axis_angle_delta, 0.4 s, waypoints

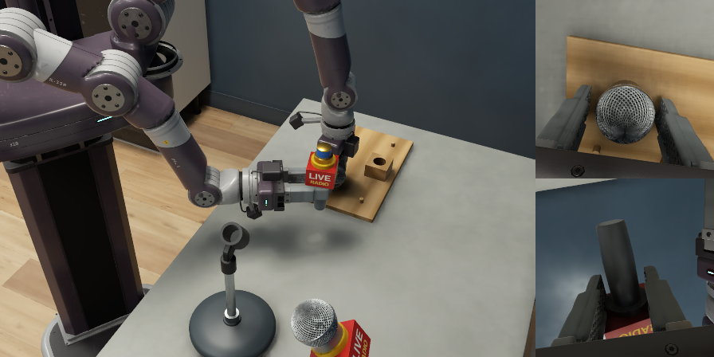R 365 404 135, 46 89 0, -89 46 0, 40. L 267 504 39, 0 0 -100, -55 84 0, 66. Base. Camera 1093 -115 921, -66 36 -66, 48 88 0

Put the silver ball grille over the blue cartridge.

right position: 0.0 0.0 0.0; rotation: 0.90 -0.44 0.00 0.1; gripper: 3.0
left position: 0.0 0.0 0.0; rotation: -0.12 0.12 -0.98 0.5; gripper: 4.5
base: 0.0 0.0 0.0
